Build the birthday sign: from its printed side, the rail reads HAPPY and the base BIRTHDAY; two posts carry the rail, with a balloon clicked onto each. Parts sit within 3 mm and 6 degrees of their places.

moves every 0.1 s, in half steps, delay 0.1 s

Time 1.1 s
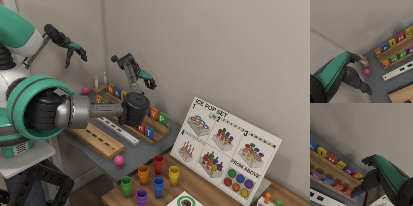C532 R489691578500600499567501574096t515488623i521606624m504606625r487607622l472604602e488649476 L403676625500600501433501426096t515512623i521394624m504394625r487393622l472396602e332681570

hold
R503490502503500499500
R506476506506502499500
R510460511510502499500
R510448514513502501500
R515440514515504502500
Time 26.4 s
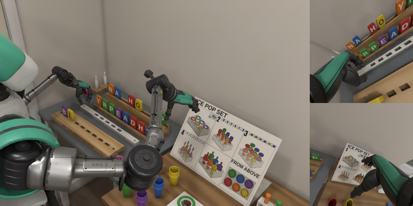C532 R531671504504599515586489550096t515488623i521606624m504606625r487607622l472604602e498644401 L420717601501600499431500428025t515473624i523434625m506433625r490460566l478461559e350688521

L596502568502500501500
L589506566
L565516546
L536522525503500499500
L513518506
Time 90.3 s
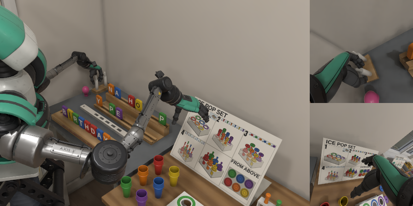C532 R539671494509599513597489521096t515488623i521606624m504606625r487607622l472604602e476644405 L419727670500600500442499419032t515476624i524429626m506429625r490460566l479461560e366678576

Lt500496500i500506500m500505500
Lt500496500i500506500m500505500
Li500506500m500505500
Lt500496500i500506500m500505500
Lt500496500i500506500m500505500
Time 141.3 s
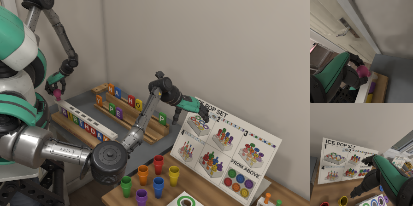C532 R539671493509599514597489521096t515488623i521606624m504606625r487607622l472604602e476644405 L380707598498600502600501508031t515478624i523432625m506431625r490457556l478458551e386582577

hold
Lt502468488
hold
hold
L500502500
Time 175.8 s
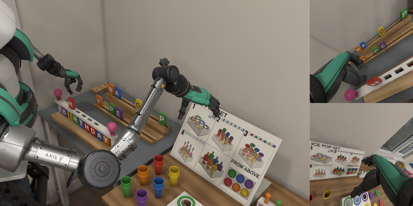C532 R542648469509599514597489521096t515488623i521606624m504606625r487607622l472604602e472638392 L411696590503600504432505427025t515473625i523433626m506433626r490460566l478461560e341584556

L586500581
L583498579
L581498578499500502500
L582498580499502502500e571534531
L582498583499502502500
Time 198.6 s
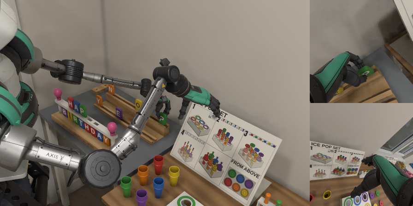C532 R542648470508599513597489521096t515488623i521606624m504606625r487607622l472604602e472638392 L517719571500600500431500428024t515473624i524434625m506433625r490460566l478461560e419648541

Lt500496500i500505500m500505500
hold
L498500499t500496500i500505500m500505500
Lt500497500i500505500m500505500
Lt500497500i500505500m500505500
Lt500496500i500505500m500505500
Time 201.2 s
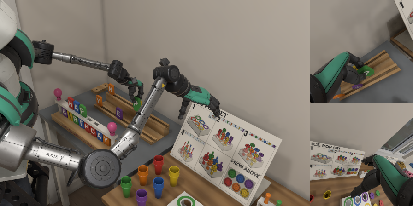C532 R542648470508599514597489521096t515488623i521606624m504606625r487607622l472604602e472638392 L479696567501600501432502427007t515466624i524444625m507444625r490458556l478458551e376631566

L380500488
L380500488500498500500
L380500488
L382502484e472370492
L394502477e476402485
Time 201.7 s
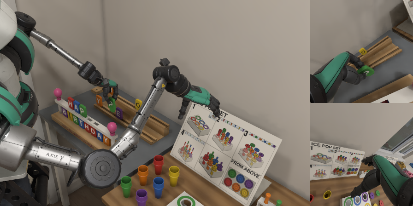C532 R542648470508599513597489521096t515488623i521606624m504606625r487607622l472604602e472638392 L449696564502600502433503426007t515466624i524444625m507444625r490458556l478458551e363599568

L408504470e484428485
L427510465e492456490
L444516469e496482495
L468520480498498499500
L488520492
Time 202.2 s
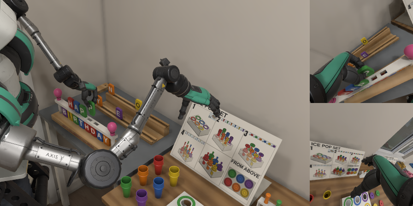C532 R542648470508599514597489521096t515488623i521606624m504606625r487607622l472604602e472638392 L430698557501600502433502426007t515466624i524444625m507444625r490458556l478458551e361590566

L497514501499500502500
hold
hold
hold
hold
L498502499502500501500
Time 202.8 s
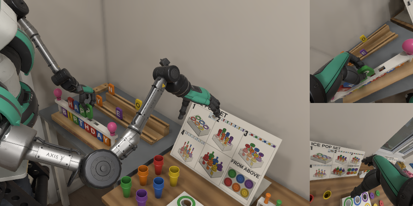C532 R542648470508599513597489521096t515488623i521606624m504606625r487607622l472604602e472638392 L429700556501600501433501426007t515466624i524444625m507444625r490458556l478458551e361591567

L496504500505500503500i499507498m499508496r500499500
L497508498
L498508499
L500508500
L500508500
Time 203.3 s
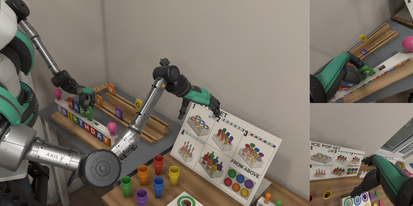C532 R542648470508599513597489521096t515488623i521606624m504606625r487607622l472604602e472638392 L428702556500600503433502426007t515466624i524444626m506444625r490457556l478458551e361594567

L500508500
L502508501
L502508501
L500510500
L497510501
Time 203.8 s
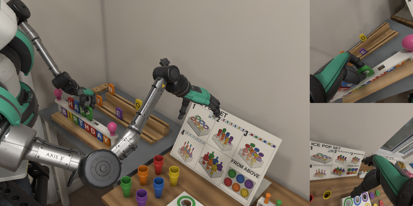C532 R542648470508599513597489521096t515488623i521606624m504606625r487607622l472604602e472638392 L429704556500600503433502426007t515466624i524444625m506444625r490457556l478458551e361595567

L497512501
L496512502
hold
hold
hold
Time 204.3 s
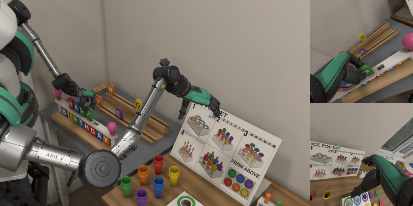C532 R542648470508599513597489521096t515488623i521606624m504606625r487607622l472604602e472638392 L429705557500600503433502426007t515466624i524444625m506444625r490457556l478458551e361597568

hold
L498496499
L500488500
L500482500
L500482500
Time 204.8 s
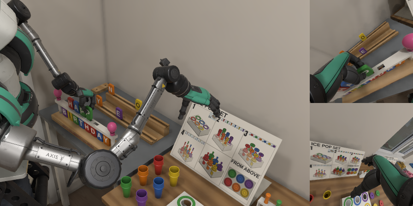C532 R542648470508599513597489521096t515488623i521606624m504606625r487607622l472604602e472638392 L429704556500600503433502426006t515466624i524444626m506444625r490457556l478458551e361595567

L500486500
hold
hold
hold
hold
L497502501495498492500
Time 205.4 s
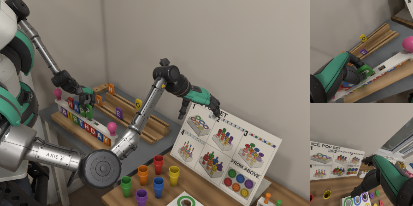C532 R542648470508599513597489521096t515488623i521606624m504606625r487607622l472604602e472638392 L429702556500600503433502426007t515466624i524444626m506444625r490457556l478458551e361593567

L496504500492498486500
L496506500493500488500
L498506499
L500506500
L500506500
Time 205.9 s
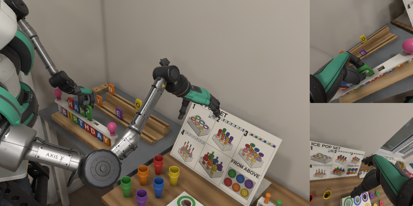C532 R542648470508599513597489521096t515488623i521606624m504606625r487607622l472604602e472638392 L428703556506600499434504425007t515466624i524444626m506444625r490457556l478458551e361592567

L502508501
L502508501
L500508500
L500508500
L500508500
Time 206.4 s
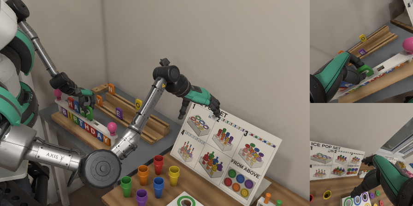C532 R542648470508599513597489521096t515488623i521606624m504606625r487607622l472604602e472638392 L429705557506600499434503425007t515466624i524444626m506444625r490457556l478458551e361595567

L500506500
L498504499
hold
hold
hold
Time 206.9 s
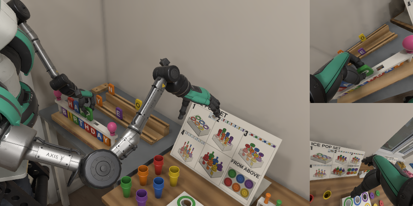C532 R542648470508599513597489521096t515488623i521606624m504606625r487607622l472604602e472638392 L428706556506600499434503425007t515466624i524444626m506444625r490457556l478458551e361596567

L500506500
L500510500t502489497i498506498m499505498
L500510500t501496499i499502499m500502499
Lt500501500i500499500m500499500
Lt500501500
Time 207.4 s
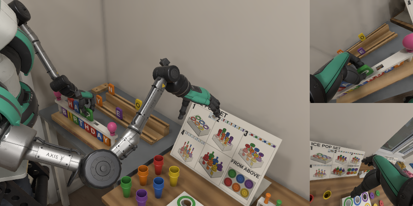C532 R542648470508599513597489521096t515488623i521606624m504606625r487607622l472604602e472638392 L429708557506600499434503425009t515467624i524443626m506443625r490457556l478458551e361597568

Lt500501500i500498500m500498500
Lt500502500i500498500m500498500
Lt500505500i500493500m500493500r500501501l500501501
Lt500506500i500492500m500492500r500500503
Lt500504500r500501504l500501504
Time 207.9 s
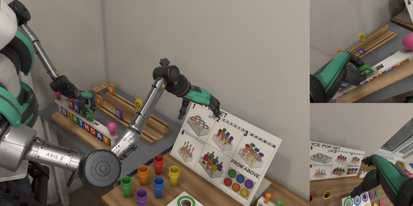C532 R542648470508599513597489521096t515488623i521606624m504606625r487607622l472604602e472638392 L429708557506600499434503425020t515472624i524436626m506436625r490458557l478459551e361597568

Lt500501500r500503505l500501503
Lr500502506l501501506
hold
L500496500r500499503l501501504
L500484500r500500502l500500502
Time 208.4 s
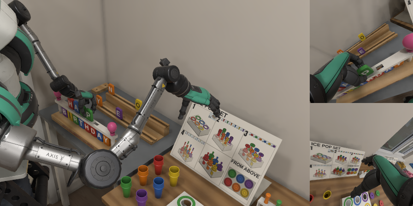C532 R542648470508599513597489521096t515488623i521606624m504606625r487607622l472604602e472638392 L429708557506600499434503425025t515473624i524433626m506434625r490460564l479460558e361597568

L502468501
L508456503503502499500l500500501
L523450505504506500500
L560462517512514500500
L594476527517520499500
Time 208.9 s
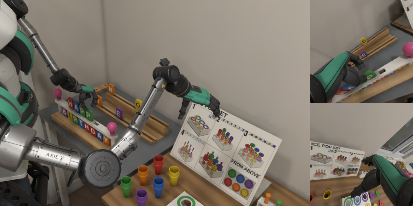C532 R542648470508599513597489521096t515488623i521606624m504606625r487607622l472604602e472638392 L432699557506600501432505427025t515473624i524433626m506434625r490460566l479461560e360591566

L615482535519522500500
L615476542517520499500
L608468550517516499500
L598460558515510498500
L583456571512506500500
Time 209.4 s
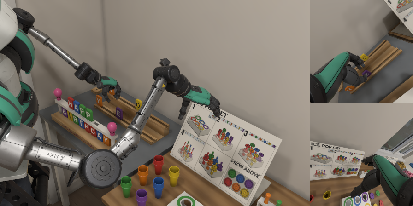C532 R542648470508599513597489521096t515488623i521606624m504606625r487607622l472604602e472638392 L461691570508598516420516442025t515473624i524433626m506434625r490460566l479461560e365609569

L565456589508502503500
L535462605503498502500
L507470616498494503500
L475482617495490504500
L451494611491490504500
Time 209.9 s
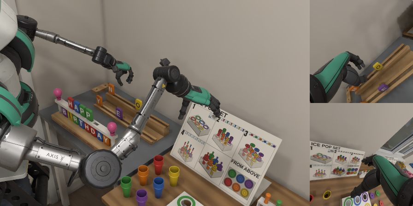C532 R542648470508599513597489521096t515488623i521606624m504606625r487607622l472604602e472638392 L468683596504598517421514440025t515473624i524433626m506433625r490460566l479461560e366611569

L428506601488490504500
L416514591488490504500
L409522580489492502500
L402528573489492502500
L395532564487492501500
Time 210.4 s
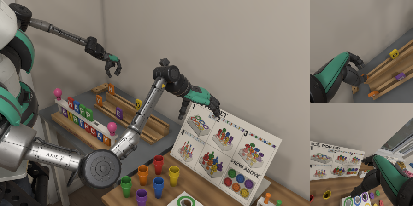C532 R542648470508599514597489521096t515488623i521606624m504606625r487607622l472604602e472638392 L447687618500600507426505433025t515473624i524433626m506433625r490460566l479461560e362598568

L397538553488492500500
L419546538491492499500
L446556525
L474562512497498501500
L491564504
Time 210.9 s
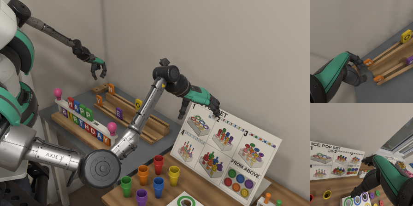C532 R542648470508599514597489521096t515488623i521606624m504606625r487607622l472604602e472638392 L430700627500600500429500429025t515473624i524433626m506433625r490460566l479461560e362599568

L498564499
L500562500
L500560500
L500558500
L498552499
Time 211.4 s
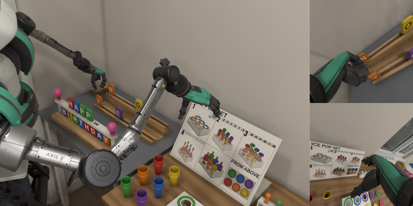C532 R542648470508599513597489521096t515488623i521606624m504606625r487607622l472604602e472638392 L430716627500600500429500429025t515473624i524433626m506433625r490460566l479461560e364612569

L499540502
L499522502
hold
L500500500
hold
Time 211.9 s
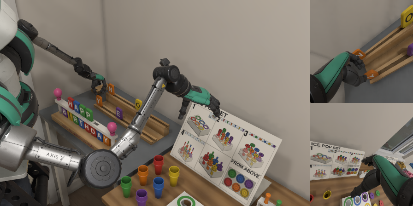C532 R542648470508599513597489521096t515488623i521606624m504606625r487607622l472604602e472638392 L430721627500600500429500429025t515473624i524433626m506433625r490460566l479461560e365617568

hold
hold
L498508496500498500500
L495518490
L493526488
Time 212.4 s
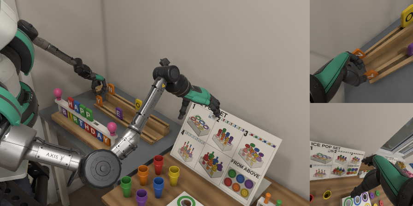C532 R542648470508599513597489521096t515488623i521606624m504606625r487607622l472604602e472638392 L429723626500600500430500429025t515473624i524433626m506433625r490460566l479461560e365618568

L495530492500498500500
L498530496
L501524498
L500512500
L500504500
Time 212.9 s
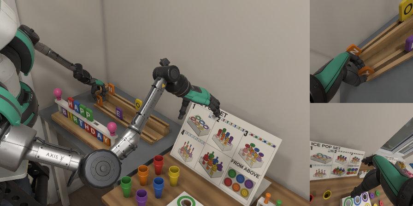C532 R542648470508599513597489521096t515488623i521606624m504606625r487607622l472604602e472638392 L429729625500600500431500428025t515473624i524433626m506433625r490460566l479461560e366623567

hold
Lt500497500i500504500m500503500
Lt500495500i500506500m500505500
Lt500495500i500506500m500505500
Lt500495500i500506500m500505500
Lt500496500i500506500m500505500
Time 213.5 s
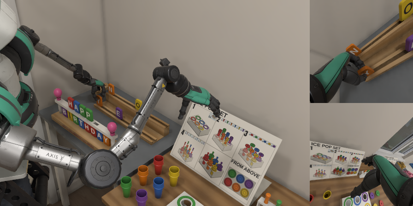C532 R542648470508599513597489521096t515488623i521606624m504606625r487607622l472604602e472638392 L429729625500600500431500428014t515469624i524439626m506438625r490460566l479461560e366623567

Lt500496500i500507500m500505500
Lt500500499i499504500m500505500
Lt500497499i499503499m500501499
Lt501490497i499504498m500503498r500500499l500500499
Lt502484495i499507497m500504497r500500497l500500497
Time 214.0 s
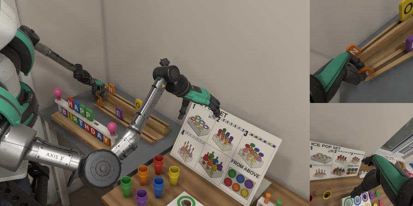C532 R542648470508599513597489521096t515488623i521606624m504606625r487607622l472604602e472638392 L429729625500600500431500428009t515468625i524444626m506443625r490460566l479461560e366623567

L500498500t502482494i498508497m499506497l501500497
L500484500i498509497m499507497r500500497
L500466500r500500497l501499498
L500442500t502484495l501500498
L500420500r500500497l500500498
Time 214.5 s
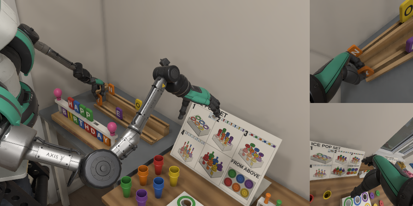C532 R542648470508599513597489521096t515488623i521606624m504606625r487607622l472604602e472638392 L429725625500600500431500428007t515466624i524444626m506443625r490460562l479460556e365618568

L500398500r500500497l500500498
L500388496
L506392475r500499497l500499498
L514408452
L521444419500498500500
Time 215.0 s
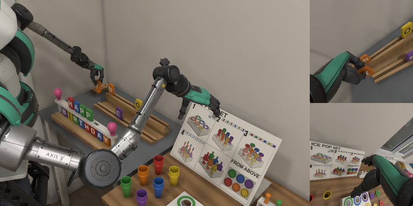C532 R542648470508599513597489521096t515488623i521606624m504606625r487607622l472604602e472638392 L430700623500600501431501428007t515466624i524444626m506443625r491459558l479460553e362594567

L527478394r499499499l500499499
L532496383
L533500381
L533500381500498500500r500498499l500499499
L533500381
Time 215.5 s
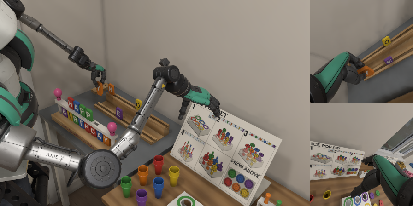C532 R542648470508599513597489521096t515488623i521606624m504606625r487607622l472604602e472638392 L436695596500600501432501427007t515466624i524444626m506443625r490458556l478459551e357592566

L532500383
L532500383498500499500
L532500383
L528500385500498500500
L508502394
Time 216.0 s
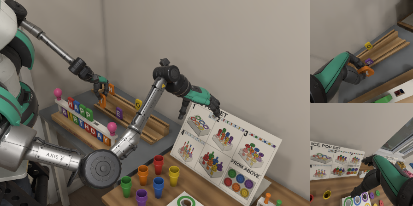C532 R542648470508599513597489521096t515488623i521606624m504606625r487607622l472604602e472638392 L444695567501600501432502426007t515466624i524444626m506443625r490457556l478458551e360601568

L485504408
L466510431500500500500
L458514454
L469518478
L485520493500500500500
